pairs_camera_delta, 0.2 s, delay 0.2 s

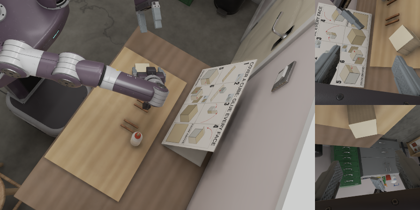R -42 -132 1065, -18 -45 88, -98 2 -19, 90. L -27 -306 1074, 17 97 19, -60 -5 80, 88. Base. Camera 1136, 16 -32 -93

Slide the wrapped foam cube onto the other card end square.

R: position x=-1 y=+0 z=+1 | L: position x=+0 y=+0 z=+0 rotation rx=-0.1 ry=+0.0 rz=+0.0 | base forward=+0 left=+0 turn_left=+0.0
